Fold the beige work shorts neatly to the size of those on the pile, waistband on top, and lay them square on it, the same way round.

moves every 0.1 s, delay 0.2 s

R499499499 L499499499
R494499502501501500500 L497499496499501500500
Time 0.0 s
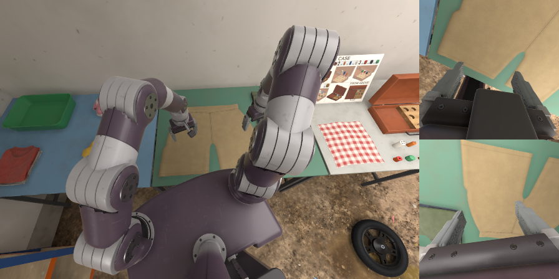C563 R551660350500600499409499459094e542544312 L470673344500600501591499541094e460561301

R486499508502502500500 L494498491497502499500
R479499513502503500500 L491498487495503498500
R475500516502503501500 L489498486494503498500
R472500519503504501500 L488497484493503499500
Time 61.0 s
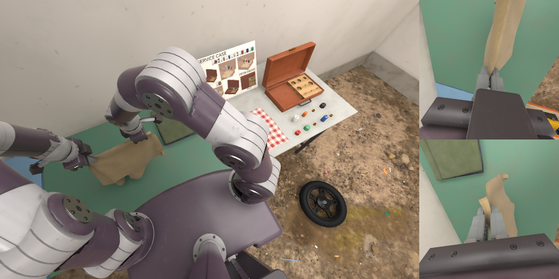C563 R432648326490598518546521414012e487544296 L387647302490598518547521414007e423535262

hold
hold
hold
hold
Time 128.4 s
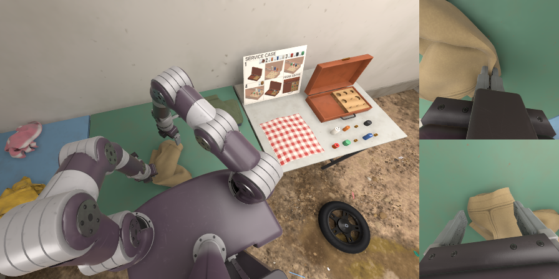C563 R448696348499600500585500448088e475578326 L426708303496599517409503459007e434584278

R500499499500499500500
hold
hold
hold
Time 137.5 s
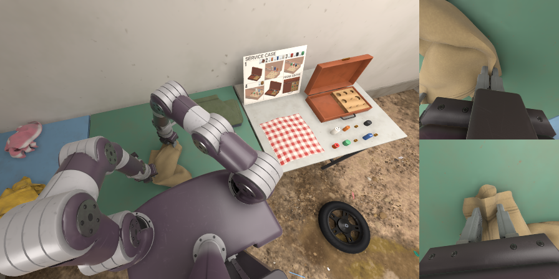C563 R447709347500600500588500453030e472589327 L426708303496599517409503459007e434584278

R501500500500500501492
R501502500500500501484
R501501499500500500500
hold
hold
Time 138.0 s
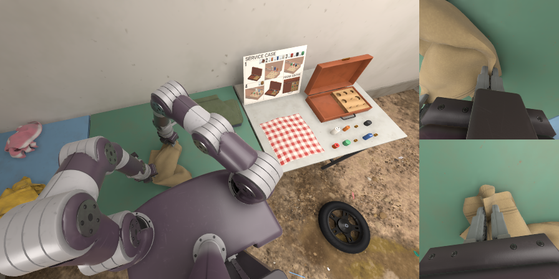C563 R447710347500600500588500453014e472589327 L426708303496599517409503459007e434584278

R501499500500500500493
hold
hold
hold
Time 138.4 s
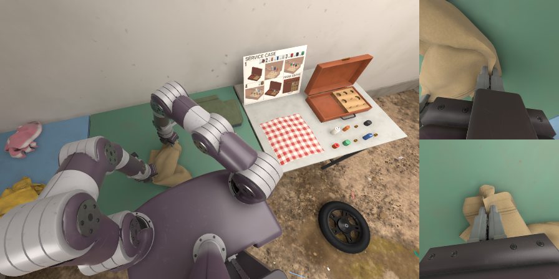C563 R447709347500600500588500453008e472589327 L426708304496599517409503459007e434584278

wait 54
R500496499e500498500 L501496499e500497500
R500490499e500491500 L501490499e500491500
R501483500e500484501 L501483500e500484500
R501477500e500479501 L501477500e500479500
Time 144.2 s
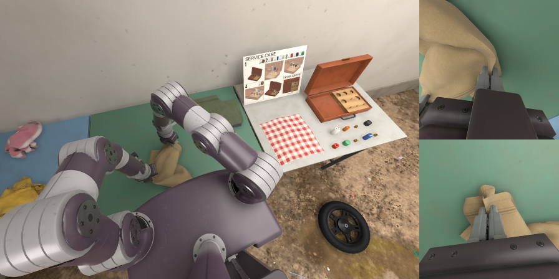C563 R447709347500600500588500452008e472589327 L426708303496599517409503459007e434583278

R501473499e500475500 L500473499e500474499
R501473499e500474500 L500472499e500474499
R501475499e500476500 L501475499e500476500
R501476499e500478500 L501477500e500478501
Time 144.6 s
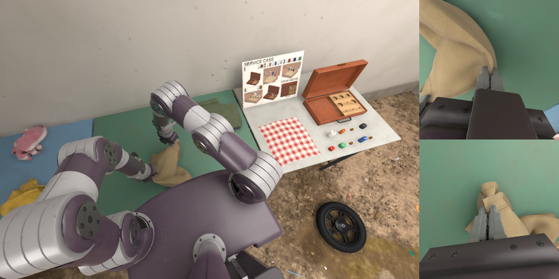C563 R447708347500600500588500452008e473588327 L426707303495599517409503459007e434582278

R501478500e500480501 L501478500e500479501
R501478500e500479501 L501477499e500478500
R501476500e500478500 L500477499e500478500
R501478499e500480500 L500479499e499480501
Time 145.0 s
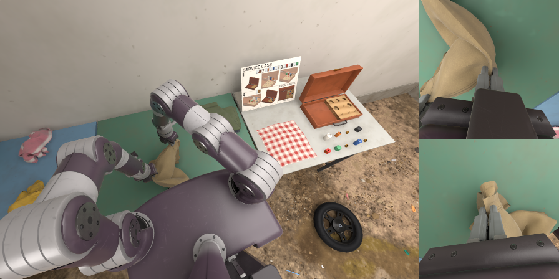C563 R447708347500600500588500452008e473588326 L426707303496599517409503459007e434582278

R501480499e500481500 L501480499e500481501
R501483499e499484501 L501483499e500484501
R501489499e499490501 L501489499e499490502
hold
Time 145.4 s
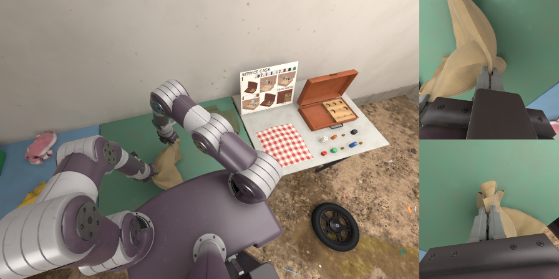C563 R447709347500600500588500452008e473589327 L426707304496599517409503459007e434583278

hold
hold
hold
hold
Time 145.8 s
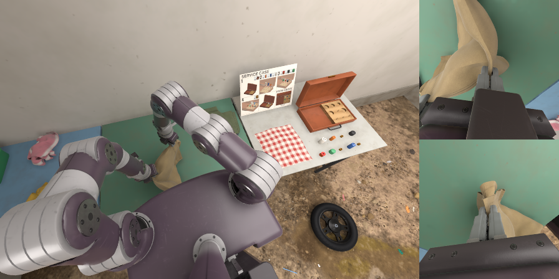C563 R447710347500600500588500452008e472589327 L426708303496599517409503459007e434584278

hold
Re500500500 Le497498509
Re500501500 Le494496519
Re500501500 Le493496523
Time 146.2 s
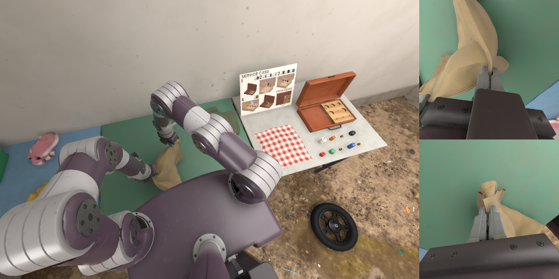C563 R447710347500600500588500452008e472590327 L426708304495599517409503459007e433583280

R501499500e500501500 Le493497523
Re500501500 Le493498523
Re500502500 Le493499522
Re501501500 Le494500521
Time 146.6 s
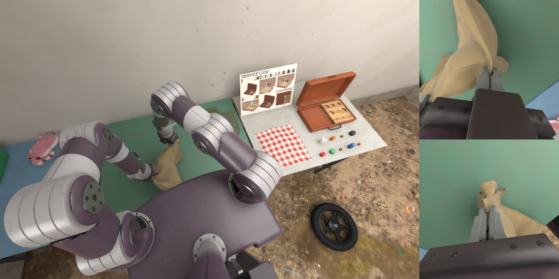C563 R447710347500600500588500452008e473590326 L426708303495599517409503459007e430582290

Re501502500 Le494500521
Re502501500 Le494501520
R501497500500499500500 L502499499500499500500
R501493502e501499500 L502499499499496499500e499500507
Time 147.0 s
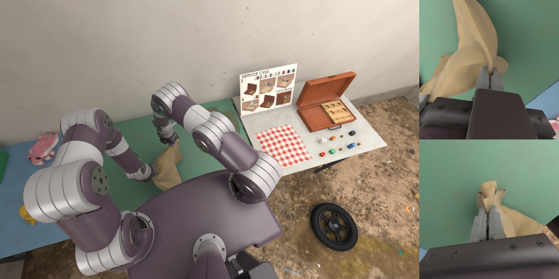C563 R447710347500600500588500452008e473590326 L426708303495599516409502459007e428582299

R502490504501498500500 L501498499499493499500
R502488505502497500500 L501497499499491499500
R501487506502497499500 L501496500498490499500
R501486507501496499500 L501496500498490499500
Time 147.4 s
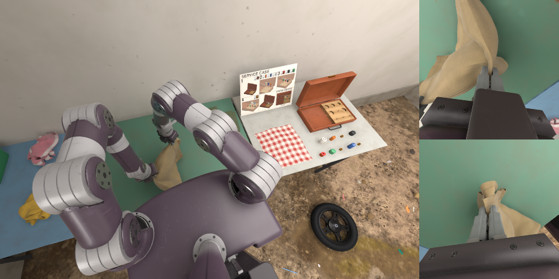C563 R448706349500600501590500455007e474587326 L426708303495599515413503451007e428581301

R501486507501496499500 L502495500498489499500
R501485508502496499500 L503493500497488499500
R501484509503496499500 L503492501497488499500
R501484508502496499500 L503491501498487498500
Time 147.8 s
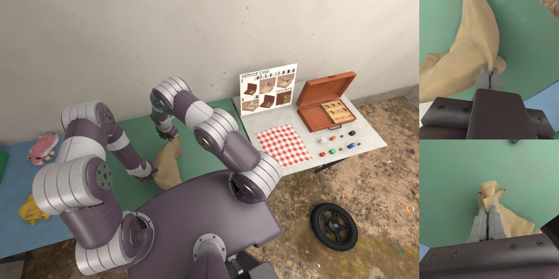C563 R447700352502600504592500461007e475583326 L427706304495599511423503436007e429579301

R500484509502495499500 L504490502498486498500
R499485510502495499500 L504489502497486498500
R499485510503495499500 L504488502496486498500
R499485510503495500500 L505487503497487499500
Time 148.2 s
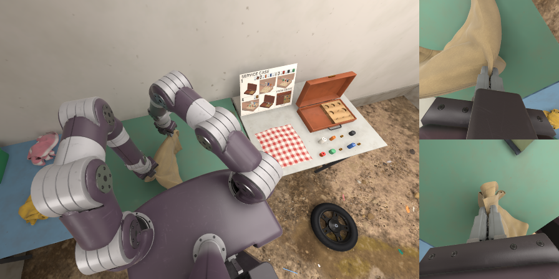C563 R447694356503600506595500468007e476579326 L428702306497600508438504421007e431575300

R499485510503495500500 L506487503497487499500
R499486511503494499500 L506486503496486498500
R498487511503494499500 L506486503496486498500
R498487511503495500500 L506487503497487498500
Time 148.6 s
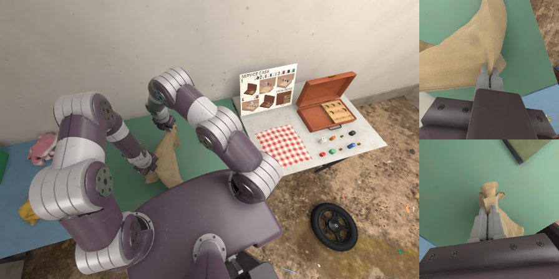C563 R446688361502599510597500477006e477576326 L430695309498600503459502409007e433569300

R499488510503495500500 L507486504498488498500
R498489509503495499500 L509484506498488499500
R498490508503495499500 L511485506498489500500
R499492506502496500500 L510487506499491500500
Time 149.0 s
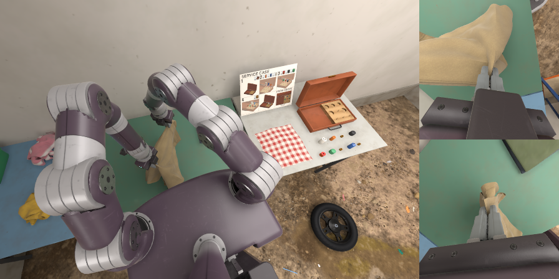C563 R445684365502599514599500483006e478574326 L433689313500600501474501403007e435563302

R499494505502497500500 L509486507499492501500
R499494504502497500500 L510484509499493501500
R499494503502497500500 L509483510500493501500
R500496502 L507488506500495500500
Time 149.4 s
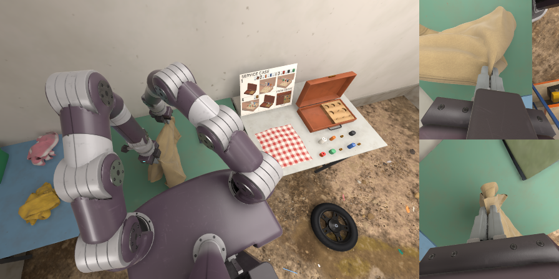C563 R443681367501599516599500489006e479573325 L437683316500600500486500401007e439557302

R500498500 L503496502
hold
hold
hold
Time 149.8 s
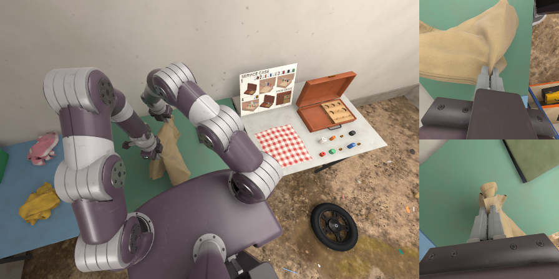C563 R443681368501598517600501490006e479573325 L438681318500600500491500400007e441555301

hold
hold
L501498499
hold
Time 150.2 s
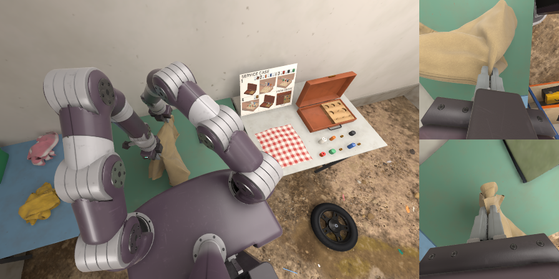C563 R443681368501598517600501490006e479573325 L439681318500600500490500400007e441555301

hold
hold
hold
hold
